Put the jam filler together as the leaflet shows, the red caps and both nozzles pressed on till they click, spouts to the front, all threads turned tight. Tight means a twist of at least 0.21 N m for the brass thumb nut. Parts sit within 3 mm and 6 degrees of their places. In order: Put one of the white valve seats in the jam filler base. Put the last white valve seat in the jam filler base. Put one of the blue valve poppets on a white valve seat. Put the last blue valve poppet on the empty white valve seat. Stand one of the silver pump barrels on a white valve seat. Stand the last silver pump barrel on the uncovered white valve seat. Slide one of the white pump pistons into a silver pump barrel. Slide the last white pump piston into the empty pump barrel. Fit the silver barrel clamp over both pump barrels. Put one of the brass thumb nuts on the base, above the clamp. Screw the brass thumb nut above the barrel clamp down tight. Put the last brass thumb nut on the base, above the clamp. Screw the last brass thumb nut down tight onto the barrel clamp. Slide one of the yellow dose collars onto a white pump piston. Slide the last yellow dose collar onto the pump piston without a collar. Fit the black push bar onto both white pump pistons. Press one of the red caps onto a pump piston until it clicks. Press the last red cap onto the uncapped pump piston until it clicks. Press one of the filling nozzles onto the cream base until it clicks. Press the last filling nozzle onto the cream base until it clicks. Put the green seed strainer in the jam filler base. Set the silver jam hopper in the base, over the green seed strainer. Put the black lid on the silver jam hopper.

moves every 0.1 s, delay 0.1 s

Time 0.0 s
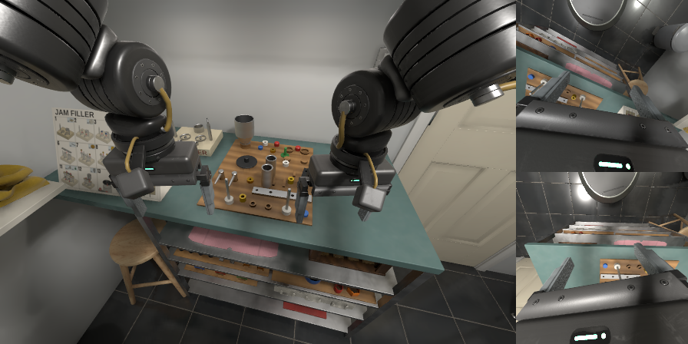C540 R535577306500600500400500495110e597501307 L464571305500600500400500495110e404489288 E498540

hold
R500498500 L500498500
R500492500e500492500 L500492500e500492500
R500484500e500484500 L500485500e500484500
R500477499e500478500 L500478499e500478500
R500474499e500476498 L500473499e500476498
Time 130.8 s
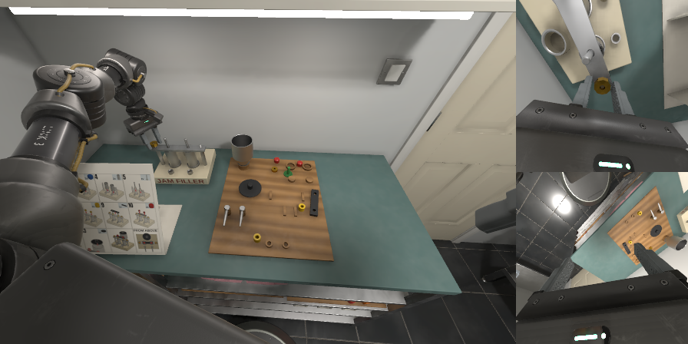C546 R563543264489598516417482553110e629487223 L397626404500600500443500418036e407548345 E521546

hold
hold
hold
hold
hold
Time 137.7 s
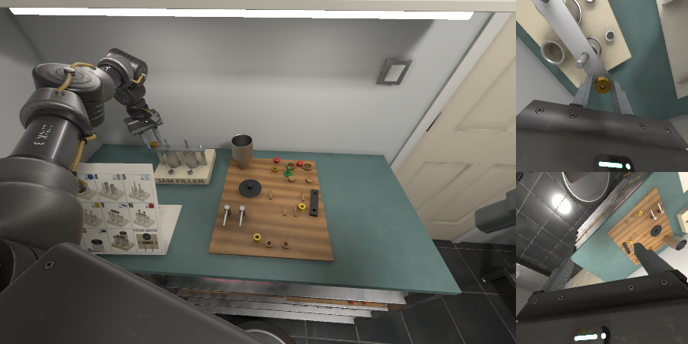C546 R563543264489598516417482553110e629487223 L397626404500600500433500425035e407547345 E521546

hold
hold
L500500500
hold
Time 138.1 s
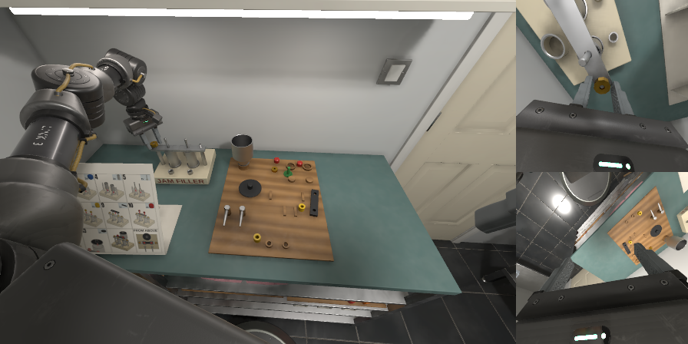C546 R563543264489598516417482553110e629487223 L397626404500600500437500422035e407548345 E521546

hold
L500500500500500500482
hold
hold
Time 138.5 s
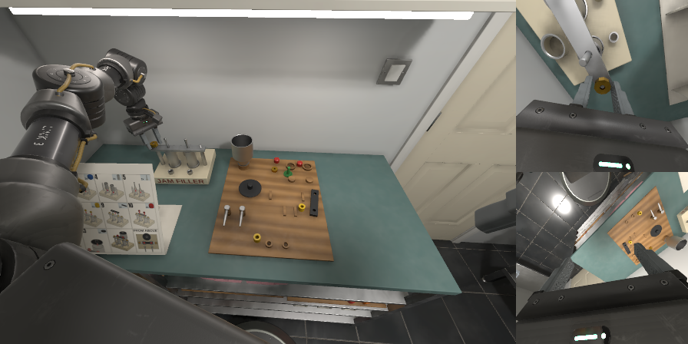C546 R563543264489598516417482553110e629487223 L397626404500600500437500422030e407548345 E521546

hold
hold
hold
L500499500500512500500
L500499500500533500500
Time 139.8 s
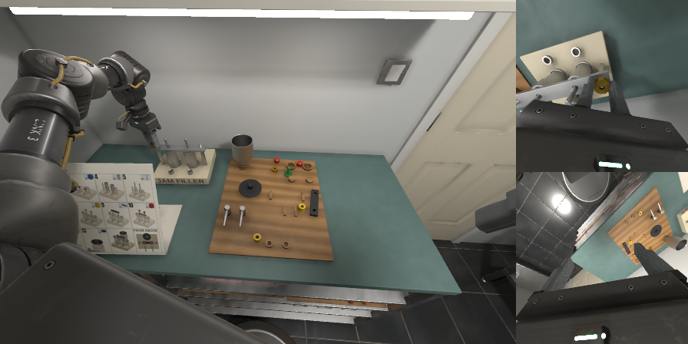C546 R563543264489598516417482553110e629487223 L397626404500600500418500557027e405542343 E521546

L501499500500557500500e503502501
L501499500500556500500
L501499500500556500500e503502501
L501499500500556500500
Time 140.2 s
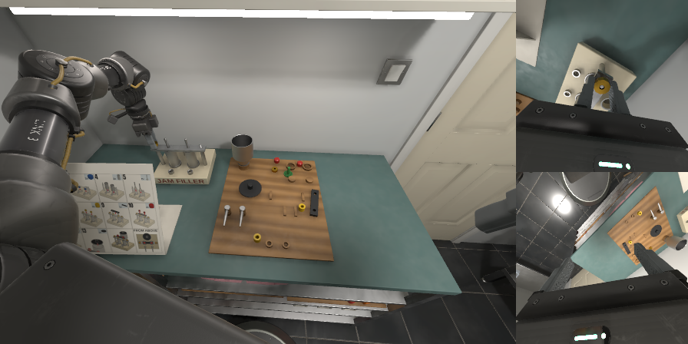C546 R563543264489598516417482553110e629487223 L397626404500600500484500599027e404542343 E521546

L501499500500556500500e500501500
L501499500500556500500
L501499500500557500500e503502501
L501499500500556500500
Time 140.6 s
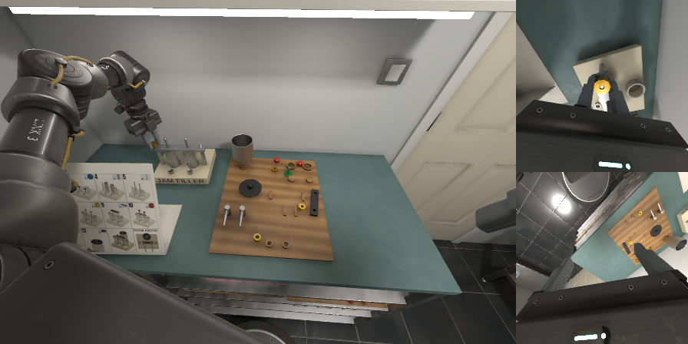C546 R563543264489598516417482553110e629487223 L397626404500600500559500581027e404542343 E521546

L501499500500556500500e503502501
L501499500500556500500
L501499500500556500500e503502501
L501499500500556500500
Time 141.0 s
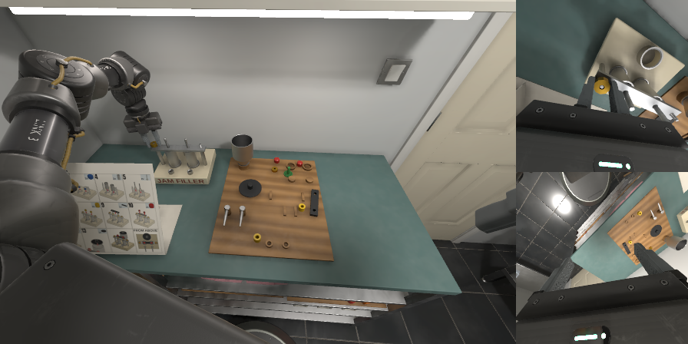C546 R563543264489598516417482553110e629487223 L397626404500600500600500504027e405542343 E521546

L501499500500557500500e500500500
L501499500500556500500
L501499500500555500500e502503501
L501499500500556500500
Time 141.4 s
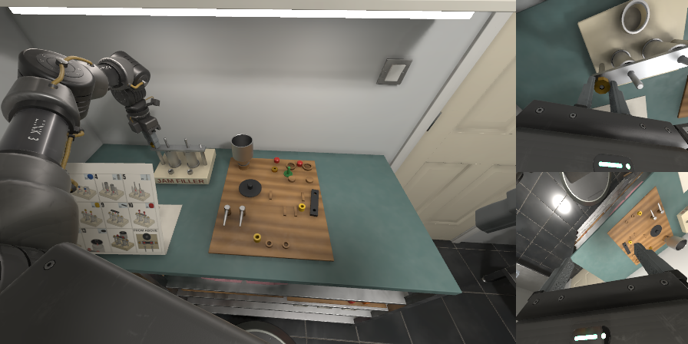C546 R563543264489598516417482553110e629487223 L397626404500600500579500439027e405542343 E521546

L501499500500544500500e500501500
L501499500500523500500
hold
hold
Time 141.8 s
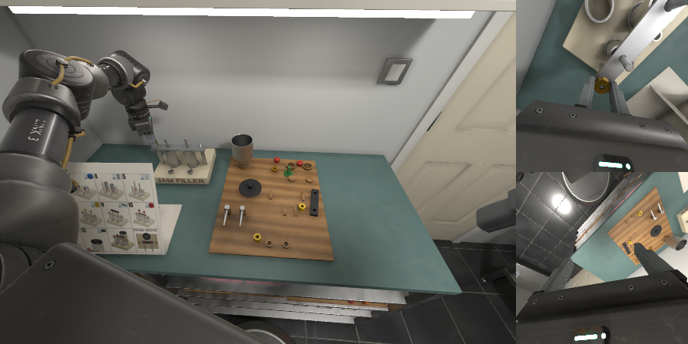C546 R563543264489598516417482553110e629486223 L397626404500600500540500408027e405542343 E521546

hold
L501498500500500500510
L501498500500500500509
hold
L500499499
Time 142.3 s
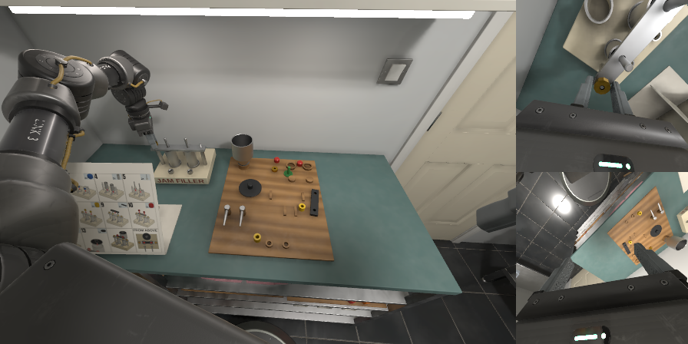C546 R563543264489598516417482553110e629486223 L397625404500600500539500408036e405542343 E521546

L499500499500487500500
L499501499500466500500
L499501500500450500500
L500500500500445500500
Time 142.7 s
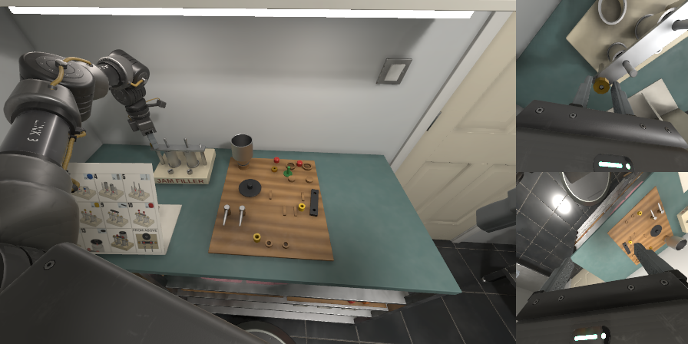C546 R563543264489598516417482553110e629486223 L397625404500600500565500424036e404543343 E521546

L500500500500444500500
L500499499500444500500e502504501
L500500499500444500500e502501500
L500499500500444500500e501497500
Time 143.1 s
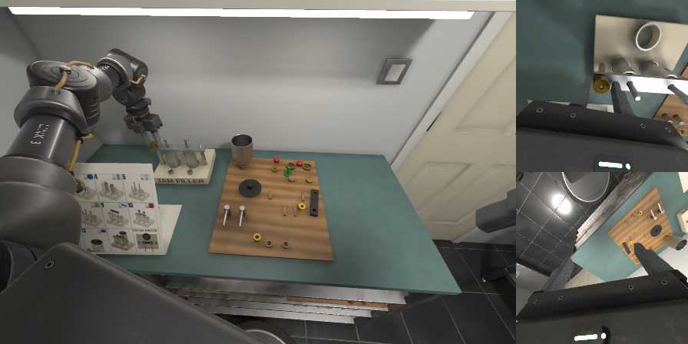C546 R563543264489598516417482553110e629487223 L397626404500600500600500494036e405547344 E521546

L500500500500444500500
L500499500500444500500e500499500
L500500500500444500500e499499500
L500500500500444500500
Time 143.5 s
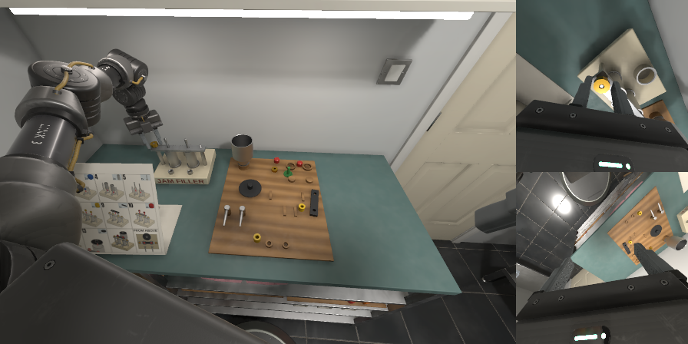C546 R563543264489598516417482553110e629487223 L397626404500600500574500567036e406546344 E521546

L500500499500444500500e500502500
L500500500500444500500e498499500
L500500500500443500500e500497499
L500500500500444500500
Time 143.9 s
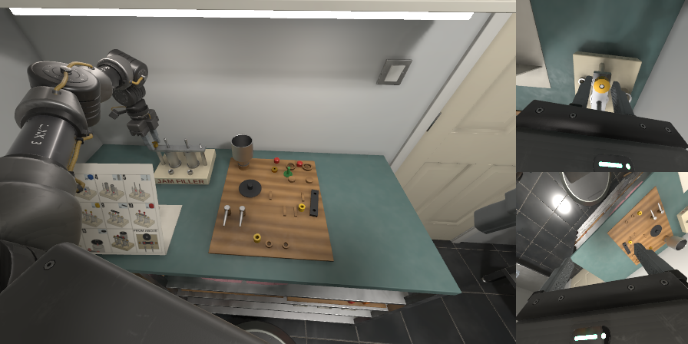C546 R563544264489598516417482553110e629487223 L397626404500600500504500600036e406546344 E521546

L501499499500444500500e501500499
L500500499500444500500e500499499
L500500500500445500500e500499500
L500500500500444500500e500499500
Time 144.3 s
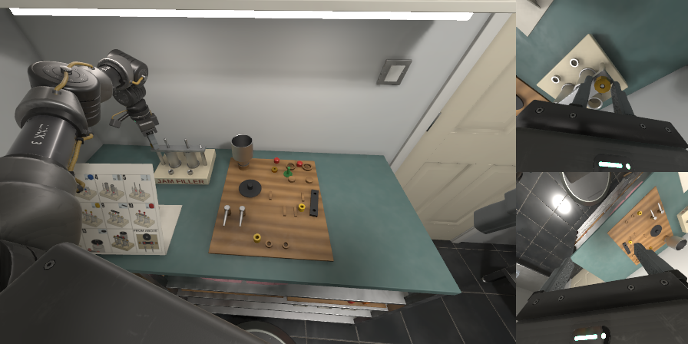C546 R563544264489598516417482553110e629487223 L397626404500600500431500572036e406547344 E521546

L501500500500443500500
L500499500500444500500e499499500
L500500499500444500500
L500500499500444500500e500499499
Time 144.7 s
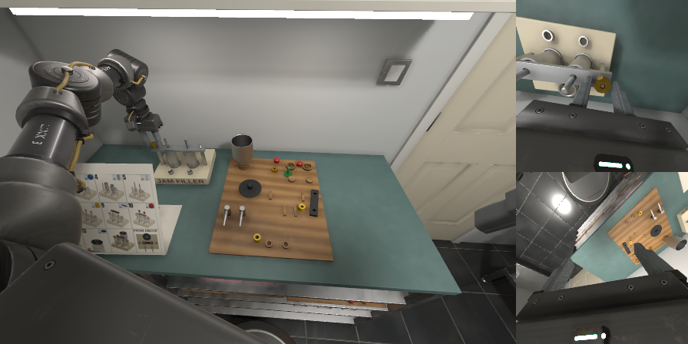C546 R563543264489598516417482553110e629487223 L397626404500600500400500501036e406546344 E521546

L500500500500444500500
L500500500500444500500e502502501
L500500500500456500500
L500500500500477500500
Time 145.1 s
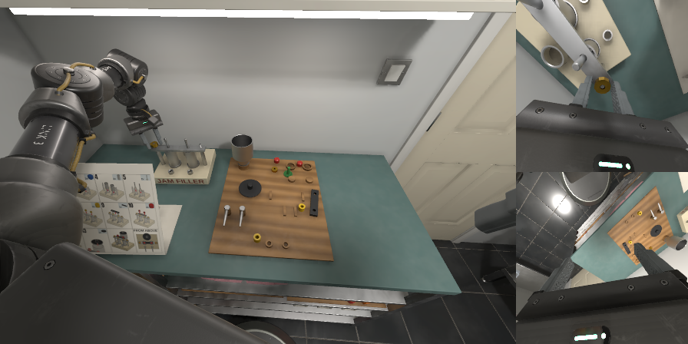C546 R563544264489598516417482553110e629487223 L397626404500600500429500430036e407547345 E521546

hold
hold
hold
L500499500500501500482
hold
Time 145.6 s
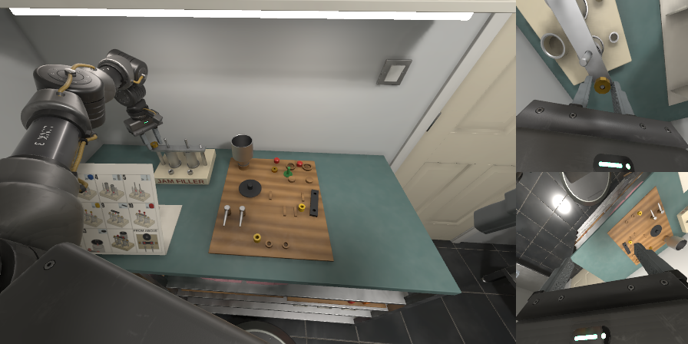C546 R563544264489598516417482553110e629487223 L397626404500600500438500422036e407548345 E521546

L500500500500500500500
hold
L500500500500512500500
L500500500500533500500
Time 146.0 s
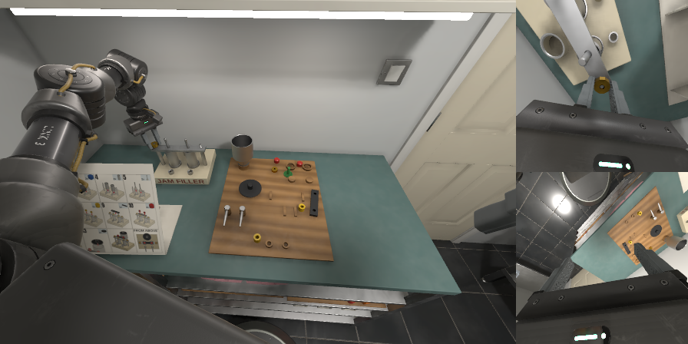C546 R563544264489598516417482553110e629487223 L397626404500600500437500422027e407548345 E521546

L500500500500549500500
L501499500500555500500
L501499500500556500500
L501499500500557499500e496489497
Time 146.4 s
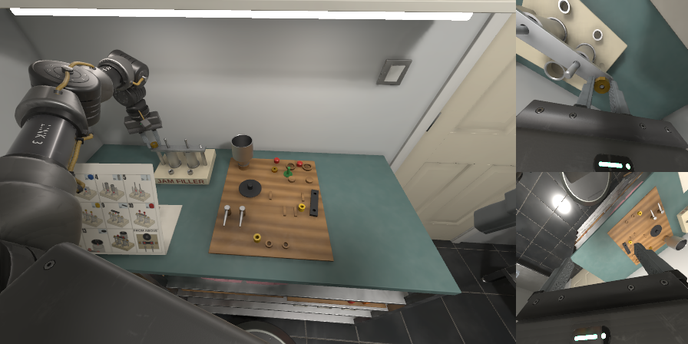C546 R563544264489598516417482553110e629487223 L397626404500600500402499480027e405545344 E521546

L501499500500556499500
L501499500500556500500e500494499
L501499500500555500500
L501499500500556500500e500500500
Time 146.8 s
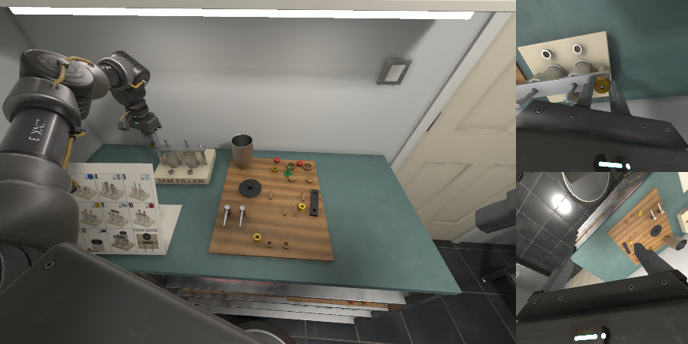C546 R563543264489598516417482553110e629487223 L397626404500600500412500548027e405542343 E521546

L501499500500556500500e501503501
L501499500500557500500
L501499500500556500500e500499500
L501499500500555500500e499501500
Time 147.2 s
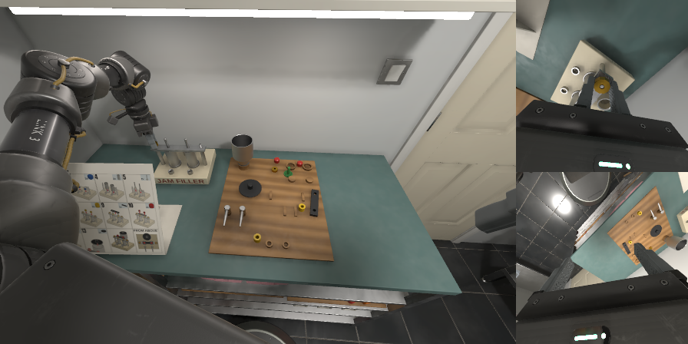C546 R563543264490598516417482553110e629487223 L397626404500600500474500596027e405542343 E521546

L500499500500556500500
L500499500500556500500e500500500
L500499500500556500500
L500499500500556499500e502504501
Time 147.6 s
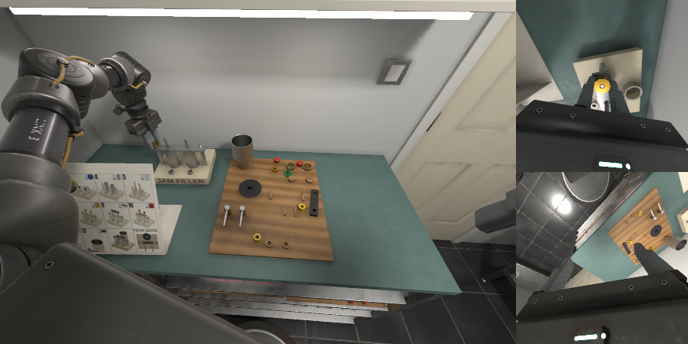C546 R563543264489598516417482553110e629487223 L397626404500600500551500586027e405542343 E521546

L500499501500556500500
L500499501500556500500e500499500
L501499501500557500500e500499500
L501499501500556500500e499501500
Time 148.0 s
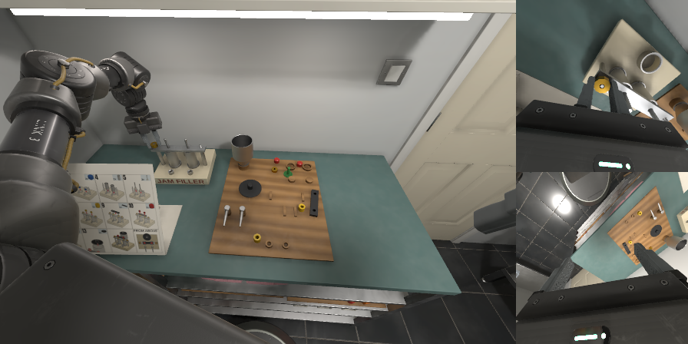C546 R563544264489598516417482553110e629487223 L397626404500600500597500524027e405542343 E521546

L501499501500556500500e499501500
L501499501500557500500
L501499501500556499500e499500500
L501499501500556499500e499500500
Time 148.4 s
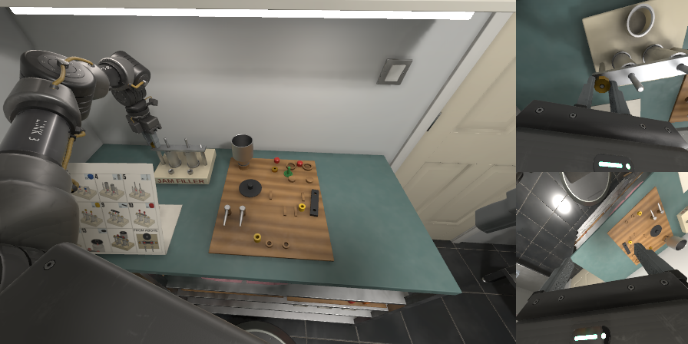C546 R563543264489598516417482553110e629487223 L397626404500600500585500447027e405542343 E521546

L501499500500544500500
L501499500500524500500e500500500
hold
hold
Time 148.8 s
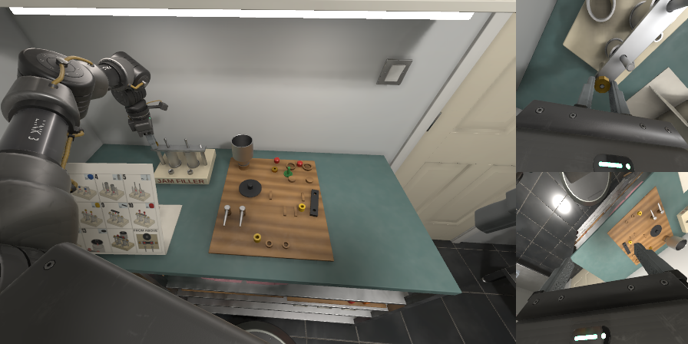C546 R563543264490598516417482553110e629487223 L397626404499600500540500408027e405542343 E521546

hold
L502499500500499499510
L502499500500499499509
hold
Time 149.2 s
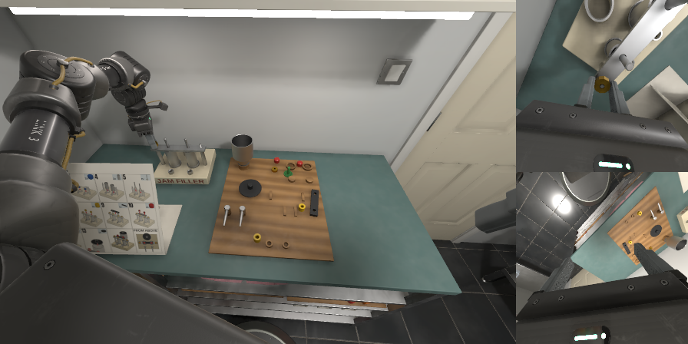C546 R563543264489598516417482553110e629487223 L397626404500600500540500408028e405542343 E521546

hold
L500500500500488500500
L499500500500467500500
L499500500500450500500
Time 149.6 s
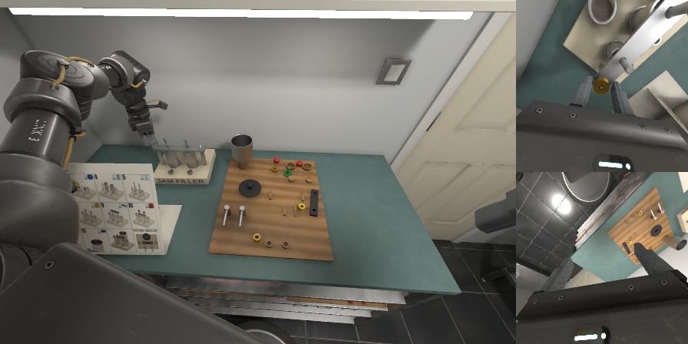C546 R563543264489598516417482553110e629487223 L397626404500600500550500414036e405543343 E521546

L499500500500444500500
L500500499500444500500
L500500499500444500500e503504502
Re500499500 L500500499499445500500e503501501
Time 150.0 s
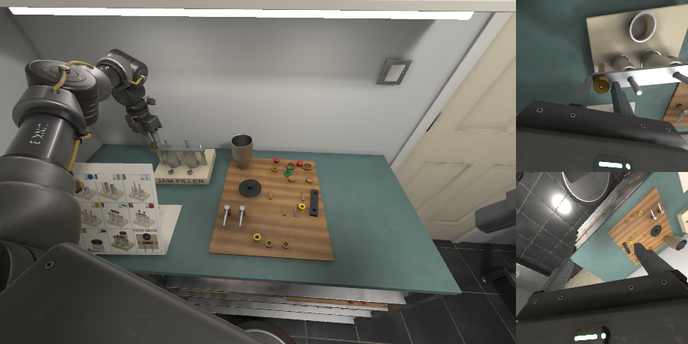C546 R563544264489598516417482553110e629487223 L397626404500600500597500474036e405546344 E521546

L500500500500444500500
L500500500500444501500e498499499
L500498500500444500500
L500500500500444500500e502499500
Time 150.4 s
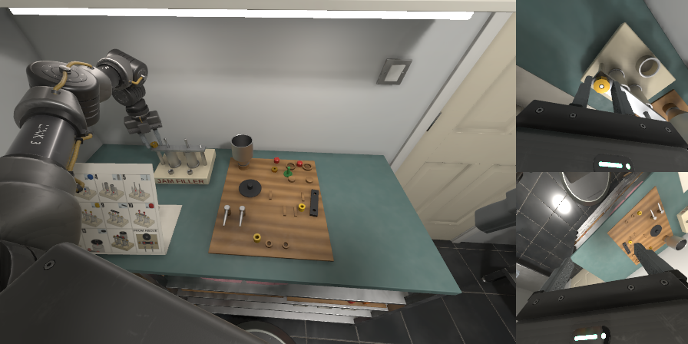C546 R563543264489598516417482553110e629487223 L397626404500600500586500551036e405546344 E521546

L500500500500443500500
L501499500500444500500e502498499
L500500499500444500500
L500500499500444500500e499499499
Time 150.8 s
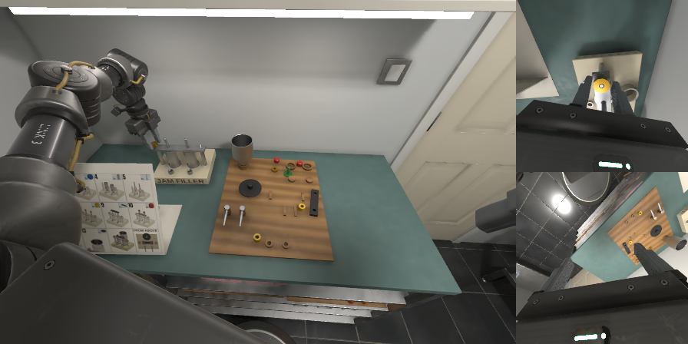C546 R563543264489598516417482553110e629487223 L397626404500600500523500597036e406546344 E521546

L500500500500444500500e501499500
L500499500500444500500
L500499500500444500500e499499500
L500500500500444500500e499499500
